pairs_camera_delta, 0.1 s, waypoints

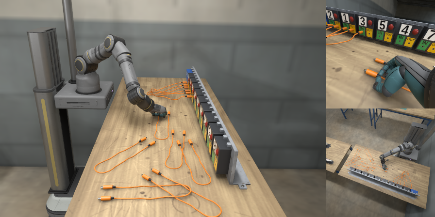R -20 39 1327, -3 52 85, 100 7 -1, 0, tips 15 29 90, 16 44 91, 6 36 60. Base. Camera 1422, 3 -92 -40

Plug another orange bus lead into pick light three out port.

position x=+8 y=-45 z=-10 rotation rx=+0.5 ry=+10.1 rz=+5.9 grip=+1 thumb thumb_x=+0 thumb_y=+3 thumb_z=-1 index index_x=+0 index_y=-3 index_z=-1 middle middle_x=+0 middle_y=+0 middle_z=-3 | base forward=+0 left=+0 turn_left=+0.0
